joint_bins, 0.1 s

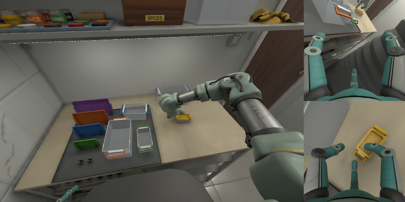R joints 91 28 -123 94 81 -92 -69, 593 -262 68, 41 -44 -80, -90 -5 -43, 56, tips 0 -36 146, 31 18 146, -31 18 146. L joints -58 26 31 138 -90 67 -118, 182 219 112, 52 -79 -32, -9 -43 90, 142, tips 0 82 147, 71 -41 147, -71 -41 147. Torso joints 456. Base. Camera 106 -13 639, 73 -12 -67, -17 -99 0

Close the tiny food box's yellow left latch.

125 127 128 125 125 130 128 101 128 128 128 128 128 128 128 128 128 128 128 128 128 128 128 128 255 128 128 128 128 128 128 128 128 128 128 128 128 128
